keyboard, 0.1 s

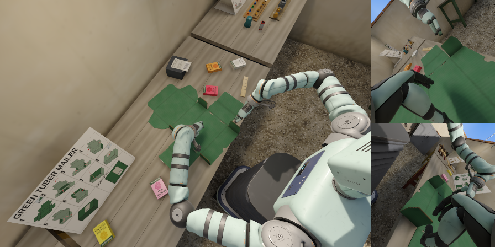R 245 836 386, -8 100 5, -76 -3 -65, 13, tips 14 21 90, 14 56 91, 5 37 62. L 25 847 313, 0 100 0, -56 0 -83, 79, tips 13 6 105, 18 -86 105, 4 -85 106. Base. Camera 937, -4 92 40, 100 4 0

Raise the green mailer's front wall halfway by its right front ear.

R> f8 s8 q1 z2 L> d11 f13 w11
